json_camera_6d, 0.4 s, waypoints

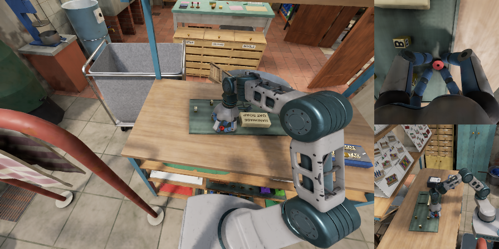R 178 9 781, 0 61 79, -72 55 -42, 34, tips 0 -27 157, 27 0 157, 0 26 158, -26 0 158. Base. Camera 650, 0 -61 -79
{"arm": {"position": [0.178, 0.009, 0.781], "rotation": [0.695, 0.570, -0.438, -0.719, 0.551, -0.424], "gripper": 0.034, "thumb": [0.000, -0.027, 0.157], "index": [0.027, 0.000, 0.157], "middle": [0.000, 0.026, 0.158], "ring": [-0.026, 0.000, 0.158]}, "base": [0.000, 0.000, 0.000]}

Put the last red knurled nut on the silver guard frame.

{"arm": {"position": [0.178, 0.011, 0.783], "rotation": [0.695, 0.570, -0.439, -0.719, 0.551, -0.424], "gripper": 0.023, "thumb": [0.000, -0.022, 0.157], "index": [0.022, 0.000, 0.157], "middle": [0.000, 0.021, 0.158], "ring": [-0.021, 0.000, 0.158]}, "base": [0.000, 0.000, 0.000]}
